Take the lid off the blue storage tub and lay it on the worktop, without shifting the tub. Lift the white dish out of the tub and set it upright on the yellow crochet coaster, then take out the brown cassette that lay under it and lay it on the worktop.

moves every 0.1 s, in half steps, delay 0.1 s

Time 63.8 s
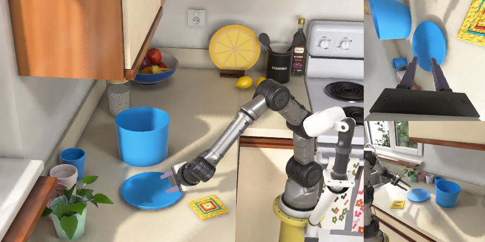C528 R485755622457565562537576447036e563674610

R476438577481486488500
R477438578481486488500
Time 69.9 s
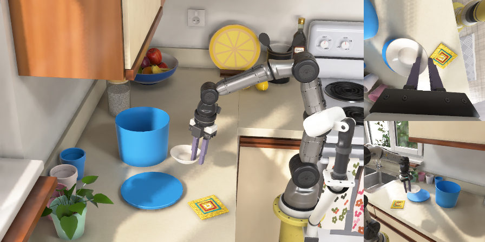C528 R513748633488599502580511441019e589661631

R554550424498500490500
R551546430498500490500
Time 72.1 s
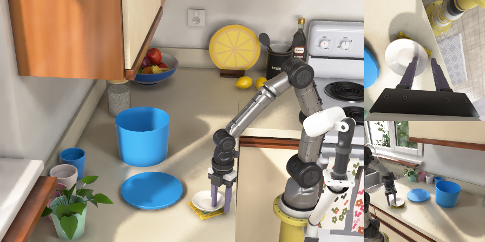C528 R530774610499600500580501440036e583664626

hold
R499470501
R494440506500502500500
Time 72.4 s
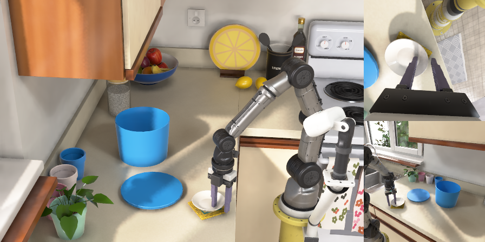C528 R530773610500600500580500441036e584663627

R478434529499512501500
R461442554497522503540
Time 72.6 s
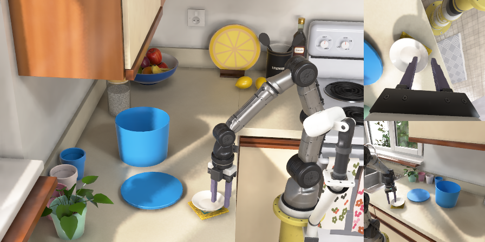C528 R529767610499600500580501440036e587662627

R449452570496528504540
R442460577497532506540
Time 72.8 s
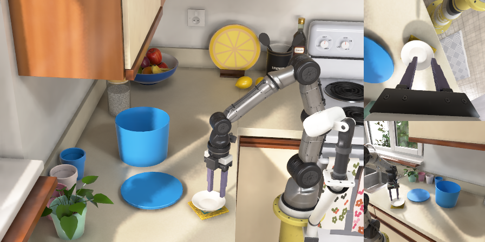C528 R525761616498600499575501434040e588662629

R441462579499534507500
R441458579497534506500
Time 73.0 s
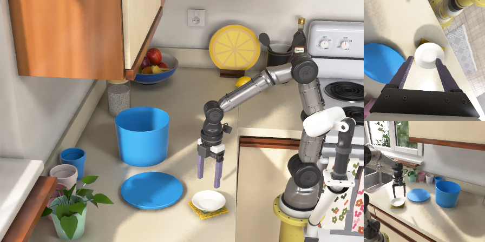C528 R517755626495600497564501423076e586662631

R442456577497534506500
R442454577499534507500
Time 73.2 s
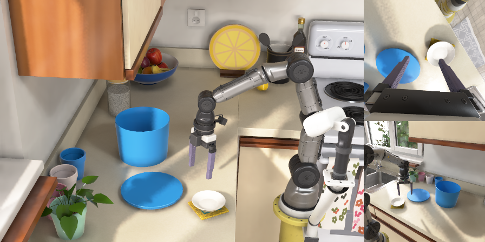C528 R512751633493600497556501417080e584662632

R441454576499534507500
R442458577497534506500
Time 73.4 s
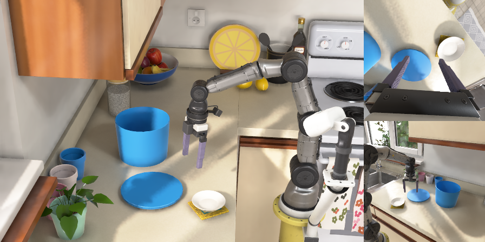C528 R504745644490599497542501409080e579662635

R441464579496534507500
R438468582497534509500
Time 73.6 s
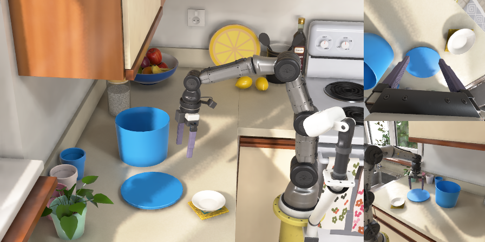C528 R499742650488599497533501406080e576663636

R438474585499534507500
R438480585497534506500
